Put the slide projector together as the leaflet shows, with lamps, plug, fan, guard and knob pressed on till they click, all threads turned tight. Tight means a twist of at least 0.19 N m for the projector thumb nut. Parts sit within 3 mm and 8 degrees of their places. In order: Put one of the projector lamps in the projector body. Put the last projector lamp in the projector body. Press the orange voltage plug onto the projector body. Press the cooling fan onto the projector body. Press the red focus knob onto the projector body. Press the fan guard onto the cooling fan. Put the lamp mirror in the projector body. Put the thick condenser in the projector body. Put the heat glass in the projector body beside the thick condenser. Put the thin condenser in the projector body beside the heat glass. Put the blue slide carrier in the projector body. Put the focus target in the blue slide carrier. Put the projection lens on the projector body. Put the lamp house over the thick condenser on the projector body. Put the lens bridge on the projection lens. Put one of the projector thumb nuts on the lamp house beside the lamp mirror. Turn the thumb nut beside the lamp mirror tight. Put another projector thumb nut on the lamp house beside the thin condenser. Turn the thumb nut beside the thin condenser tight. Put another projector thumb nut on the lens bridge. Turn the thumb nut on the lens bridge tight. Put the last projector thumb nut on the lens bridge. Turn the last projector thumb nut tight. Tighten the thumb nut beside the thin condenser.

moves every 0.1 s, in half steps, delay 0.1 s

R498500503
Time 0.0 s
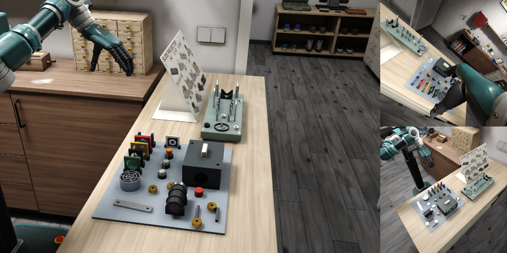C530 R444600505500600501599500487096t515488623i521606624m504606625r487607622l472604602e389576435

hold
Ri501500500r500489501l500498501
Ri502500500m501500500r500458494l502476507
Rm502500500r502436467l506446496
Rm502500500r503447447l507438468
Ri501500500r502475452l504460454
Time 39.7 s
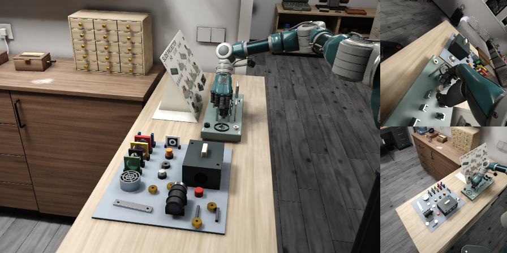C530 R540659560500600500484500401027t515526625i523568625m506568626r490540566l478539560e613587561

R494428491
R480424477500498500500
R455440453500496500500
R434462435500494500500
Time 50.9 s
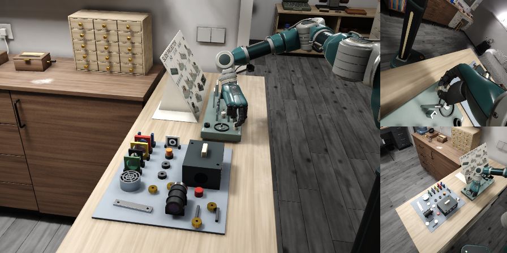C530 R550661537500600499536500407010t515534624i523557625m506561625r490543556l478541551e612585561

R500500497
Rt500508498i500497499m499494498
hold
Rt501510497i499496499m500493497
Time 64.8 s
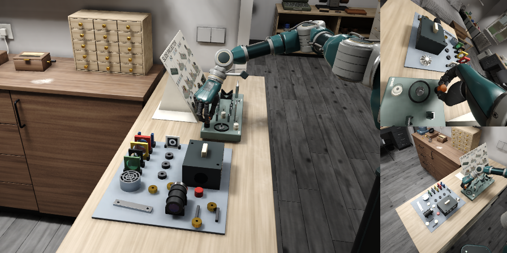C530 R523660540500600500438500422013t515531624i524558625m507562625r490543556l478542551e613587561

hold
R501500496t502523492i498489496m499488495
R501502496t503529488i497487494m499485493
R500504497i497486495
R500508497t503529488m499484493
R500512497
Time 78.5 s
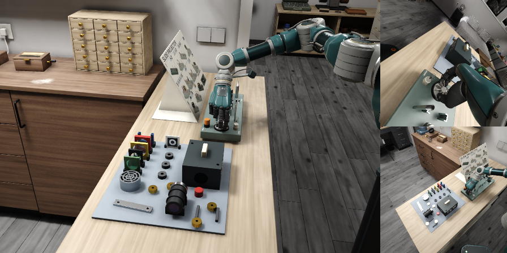C530 R537663538499600500484500401022t513526624i524565625m507563624r490542556l478541551e612585561

R500510500
R502500501
R501492498
R501488498
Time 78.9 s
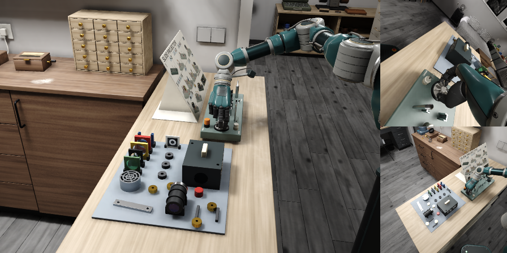C530 R537662538501600500485500401022t514527624i524565625m507563624r490542556l478541551e612585561

R501486498
hold
hold
R502490497t504529490i498484496m498486495r500501501
R501492498t502512497i499497499m499499499r500499504l500500502
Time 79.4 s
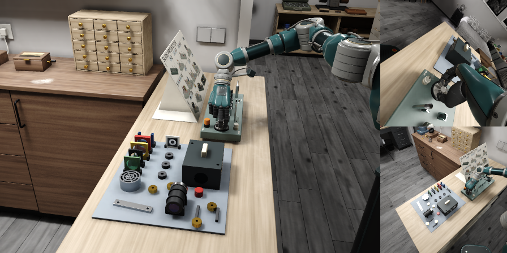C530 R537662538501600500485500401023t514527624i524565625m507563625r490542556l478541551e612585561

Rt502493500i500511500m500513500r500498508l500499503
R501494498t502486500i500516499m500518500r500499506l501498505
Rt502483500i500516499m499518500r500499503l500499504
Rt501484500i500509500r500500502
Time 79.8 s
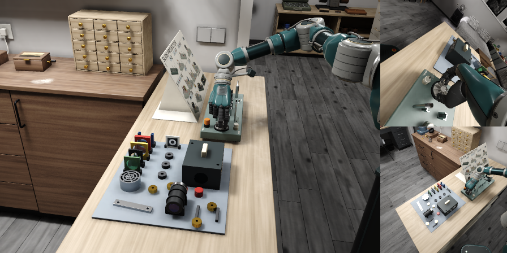C530 R537662538500600500485500401043t515519624i524577625m507577625r490541563l479540555e613585561

Rt500494500i500502500m499503500r500500502l500500502
R500498497t500508500i500497500m500497500r500500503l501499503
R500480497t500509500i500491500m500490500
R499458494500498500500i500495500m500489500
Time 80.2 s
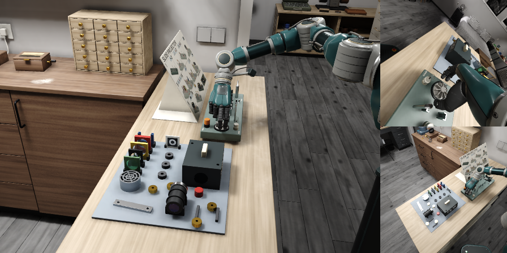C530 R537660538500600500485500401049t515516624i524579625m506580625r490541566l479539559e613584561

R488440483500490500500t500504500i500495500m500495500
R472432468500482500500t500503500i500496500m500497500
R450446447500470500500
R432466431500458500500t500499500i500501500m500499500
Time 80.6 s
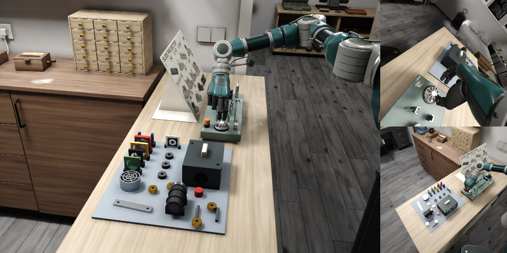C530 R531647532500600500498500400038t515519624i524573625m506573625r490541566l479539560e606581561

R424478422500452500500t500508499i500497500m500496499r500500499l500500499
R426484418500452500500t500501500i500499500m500499500r500499500l501500500
R434486415502452501500t500507499i500496499m500497499r500500499l500500499
R442486411502450501500t500498501i500500501m500501501r500500501l500500501
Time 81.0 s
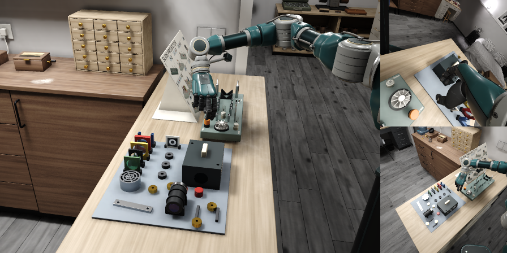C530 R515644515500600500533500406033t515523624i524571625m506571625r490540566l479539559e581581554

R454490409502450501500i500501501
R463494406502450501500i500501501m500502501
R476496403500450500500
R487496402500450500500r500500499
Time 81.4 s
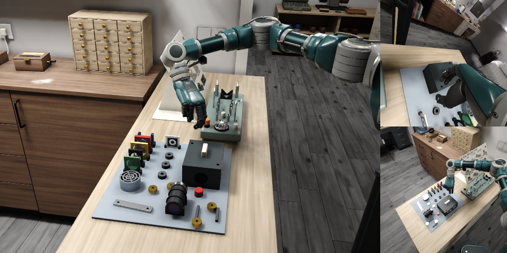C530 R507643498500600500562500422035t515521625i524572626m506572625r490540567l478539560e560581542

R499500399502452501500
R512504396502452501500
R523506394499452502500
R527508395499452502500e447496431
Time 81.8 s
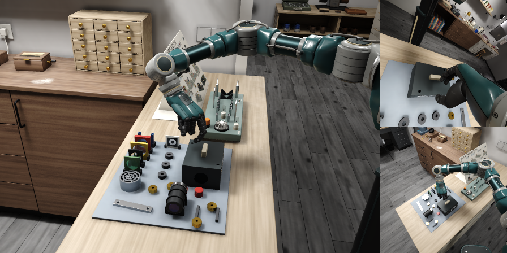C530 R507644473500600500588500453036t515521625i524572626m506572625r490540566l478539560e547582528

R528516398500454500500e449494426
R526528404500456500500
R519550432500468500500
R514568463500482500500
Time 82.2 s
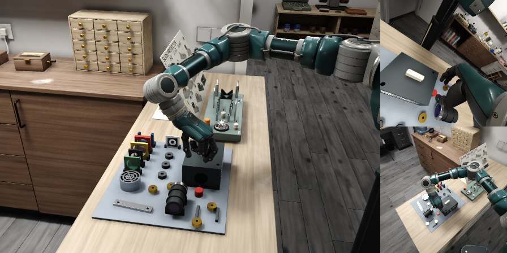C530 R512650454500600500598500482036t515521625i524572626m506572625r490540566l478539560e538582513

R507568488
R502556497
R503538500
R504524498
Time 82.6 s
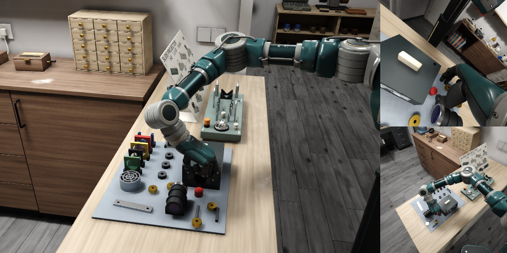C530 R512662452501600500599499485036t515521625i524572626m506572625r490540566l478539560e536587509

R504510498
R503502500
hold
hold
hold
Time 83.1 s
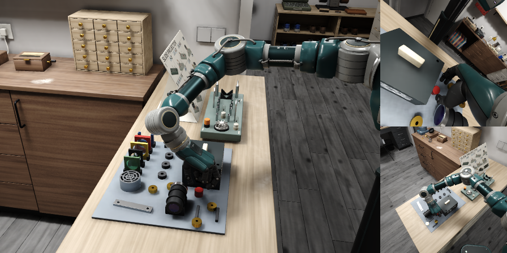C530 R512665452500600500599500485036t515521625i524572626m506572625r490540566l478539560e536588508

hold
R504498501
hold
R504498501
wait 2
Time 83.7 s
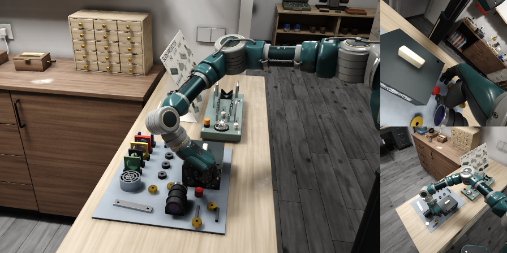C530 R512664452500600500599500485036t515521625i524572626m506572625r490540566l478539560e536588509

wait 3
R500510503
R498522506e499504494
R499528504e497504490
R502526501
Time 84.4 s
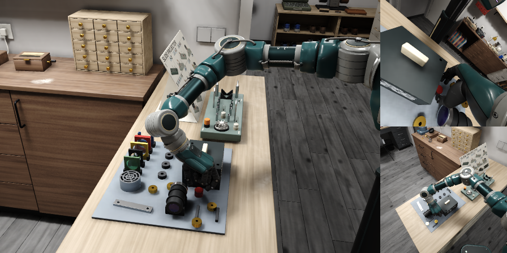C530 R512668453500600500599500485036t515521625i524572626m506572625r490540566l478539560e536588508

R503520500
R504512501
R503504500
hold
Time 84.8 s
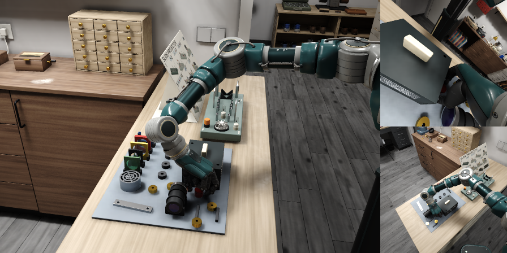C530 R512672453500600500599500485036t515521625i524572626m506572625r490540566l478539560e536590507

Rt500504500i500495500m500497500
Rt500506500i500493500m500495500
Rt500506500m500495500
Rt500506500i500493500m500495500
Rt500505500i500493500m500495500
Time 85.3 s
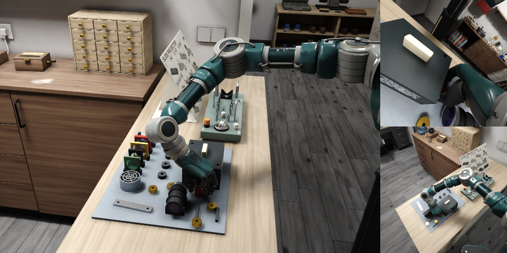C530 R512672453500600500599500485023t515527625i524565626m506567626r490540566l478539560e536590507

Rt500505500i500493500m500495500
Rt500503499i500497499m500498499
Rt501510497i499495498m500496498r500500498l501500498
Rt501517495i498493497m500494497r500500497l501500497
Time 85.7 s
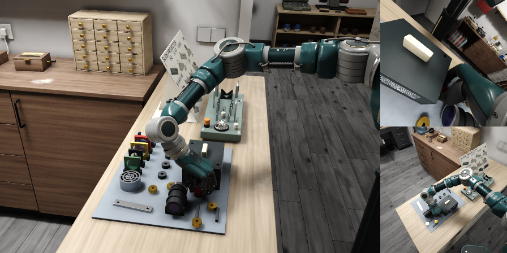C530 R512672453500600500599500485020t515528625i524561626m506565625r490540566l479539560e536590507

Rt501519494i498492497m500493497
Rt501519494i498491497m500491497r500500497l501500497
Rr500500497
Rl501501497
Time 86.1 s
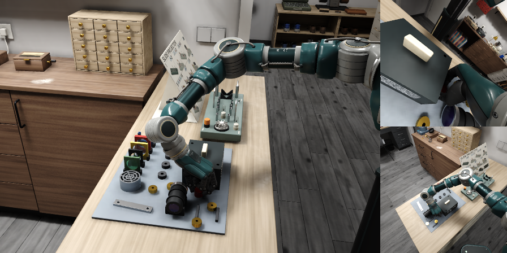C530 R512672453500600500599500485017t515530624i524560625m506564625r490540562l479539556e536590507

Rr500500497
hold
R503496500t502518494r500501497l500500498
R503482500
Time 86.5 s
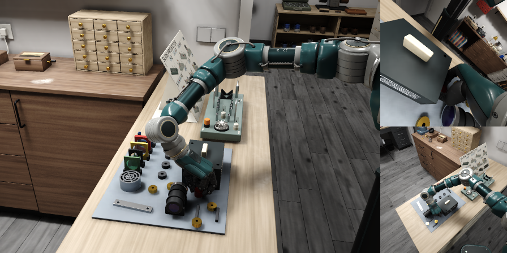C530 R512671453500600500599500485017t515530624i524560626m506565625r490541558l479540553e536590507

R503464500
R504444501r500501498l500501499
R504426501
R505408504
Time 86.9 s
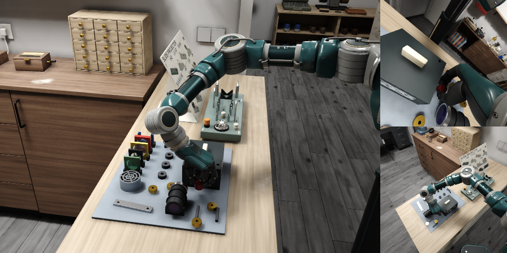C530 R512658453500600500599500485017t515530624i524560626m506565626r490541557l479541552e537586510

R503398512500504500500t503517495r499501499l500501499e511464529
R503412542500514500500
R503436575500522500500
R503464601501530498500
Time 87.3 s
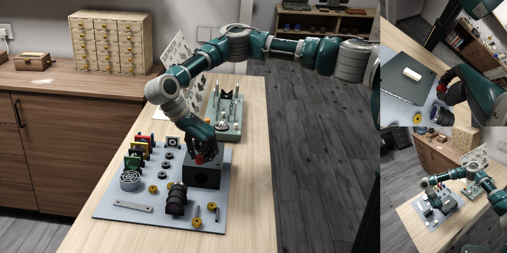C530 R512643462499600500597500476017t516530624i524560626m506564625r490542556l478542551e542580521

R503484611501534498500
R503494611500534500500
R503496611500534500500
R506496610500534500500
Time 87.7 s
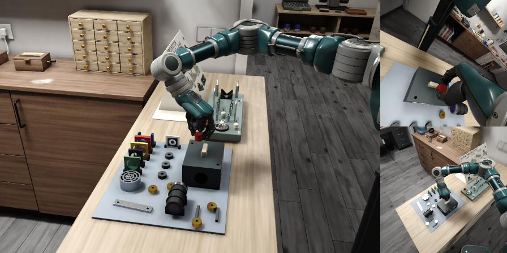C530 R512640489500600500586500449017t516530624i524560626m506564625r490542556l478542551e555581537

R508496612500534500500
R511496611500534500500
R516498611501534498500
R522498610501536498500
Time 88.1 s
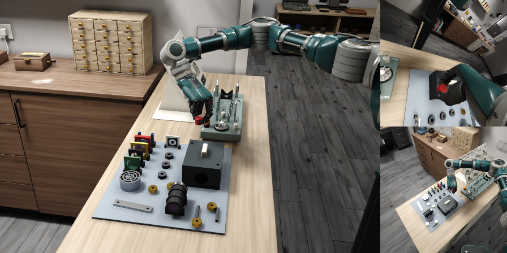C530 R514640510500600500573500431017t516530624i524560626m506564625r490542556l478542551e569581548

R525498609500536500500e563506533
R530500609502536501500t501518494m499491496r500501500e563508530
R537502606502536501500e559508528
R542502603500536500500e557504524
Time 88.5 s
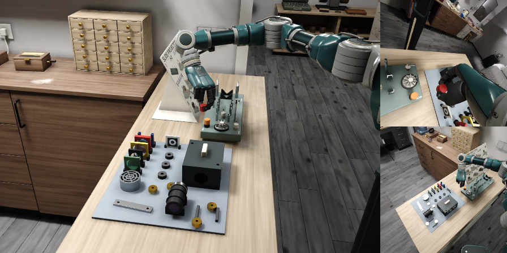C530 R521640536500600500549500413017t516530624i524560626m506564625r490543556l478542551e583582555

R546502601500536500500e560502521
R552504600500534500500e558502517
R557506597501534498500e555506514
R561506592501534498500
